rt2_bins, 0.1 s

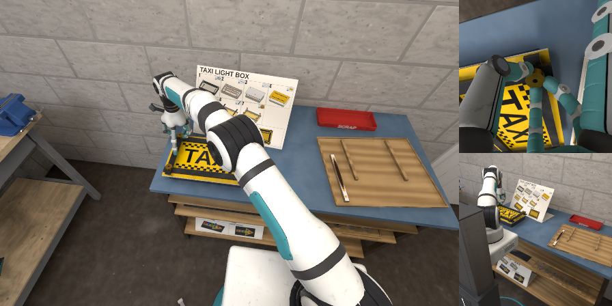R 609 494 86, 0 0 -100, 39 -92 0, 20, tips 0 -18 146, 98 -32 141, 11 14 146, -10 15 146, -89 -29 145. Base. Head 8 53. Camera 17 201 795, 59 8 -80, 14 -99 0

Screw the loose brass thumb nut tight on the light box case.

0 128 128 128 128 128 88 246 128 128 128 128 128 128 128 128 128 128 128 128 128 128 128 128 128 128 128 128
